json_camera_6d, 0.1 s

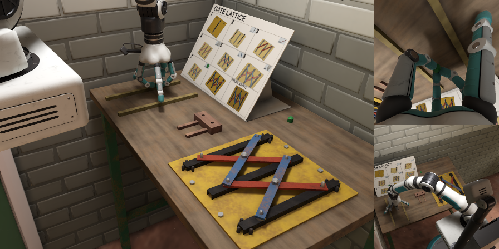R -99 -125 1125, 1 86 52, 87 -26 42, 12, tips 0 -14 132, 101 -33 139, 8 11 132, -9 11 132, -102 -33 138. Base. Camera 512, 0 -86 -52
{"arm": {"position": [-0.099, -0.125, 1.125], "rotation": [-0.494, -0.446, 0.747, 0.870, -0.262, 0.419], "gripper": 0.012, "thumb": [0.000, -0.014, 0.132], "index": [0.101, -0.033, 0.139], "middle": [0.008, 0.011, 0.132], "ring": [-0.009, 0.011, 0.132], "little": [-0.102, -0.033, 0.138]}, "base": [0.000, 0.000, 0.000]}

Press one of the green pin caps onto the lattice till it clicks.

{"arm": {"position": [-0.074, -0.134, 1.086], "rotation": [-0.582, -0.415, 0.699, 0.813, -0.306, 0.495], "gripper": 0.000, "thumb": [0.000, -0.008, 0.128], "index": [0.100, -0.032, 0.140], "middle": [0.004, 0.007, 0.128], "ring": [-0.006, 0.007, 0.129], "little": [-0.096, -0.031, 0.142]}, "base": [0.000, 0.000, 0.000]}
